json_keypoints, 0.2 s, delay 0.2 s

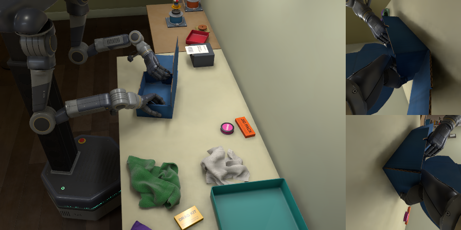R 487 -125 23, 71 -6 -70, 5 100 -4, 4, tips 12 37 122, 20 56 124, 5 57 124, -12 57 120, -28 56 109. L 486 111 45, 76 4 -64, -3 100 3, 3, tips 12 -37 125, 23 -55 124, 3 -55 124, -12 -55 122, -28 -54 109. Base. Camera 652 -1177 1034, -7 72 -69, 99 10 0
{"right": {"points": [401.8, -117.5, 107.5, 486.3, -137.2, 23.8, 487.6, -113.3, 22.9], "thumb": [11.5, 37.1, 122.5], "index": [19.9, 55.6, 123.7], "middle": [4.6, 56.5, 124.5], "ring": [-12.3, 57.5, 120.5], "little": [-27.5, 56.3, 108.7]}, "left": {"points": [393.9, 106.3, 122.5, 485.3, 123.1, 45.6, 486.0, 99.8, 45.0], "thumb": [11.8, -36.5, 124.6], "index": [22.9, -54.6, 124.2], "middle": [3.5, -55.3, 124.3], "ring": [-12.3, -55.4, 121.8], "little": [-28.1, -53.8, 109.4]}, "base": [0.0, 0.0, 0.000]}

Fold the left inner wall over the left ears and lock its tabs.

{"right": {"points": [402.9, -117.3, 95.7, 488.7, -134.2, 12.9, 489.5, -114.2, 12.0], "thumb": [18.4, 62.4, 111.4], "index": [19.9, 45.5, 119.4], "middle": [4.8, 50.5, 121.8], "ring": [-11.8, 56.4, 119.8], "little": [-27.2, 55.8, 108.6]}, "left": {"points": [407.1, 115.0, 207.1, 466.6, 141.8, 104.2, 468.5, 99.1, 103.0], "thumb": [14.8, -26.3, 124.1], "index": [21.7, -67.8, 125.4], "middle": [3.5, -66.9, 125.0], "ring": [-12.3, -67.9, 121.8], "little": [-27.7, -70.2, 109.5]}, "base": [0.2, 0.1, 0.000]}
